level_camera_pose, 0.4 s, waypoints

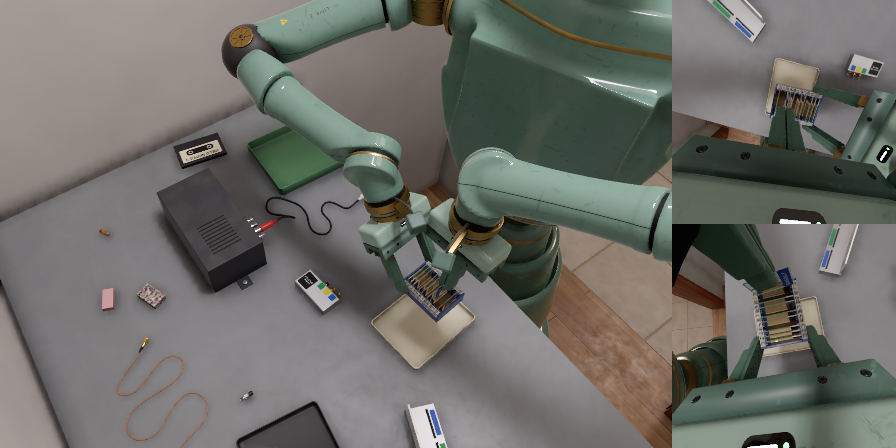R 126 823 478, 36 84 -41, -75 0 -66, 59. L 166 768 435, -10 99 -9, -65 0 76, 0. Base. Camera 947, 0 82 57, 100 0 0
R532706370536584459425500434059 L542692359490599491435500576000 B500500500

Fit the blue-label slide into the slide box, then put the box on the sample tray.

R531706369536584459425500434045 L542692359490599491434500575000
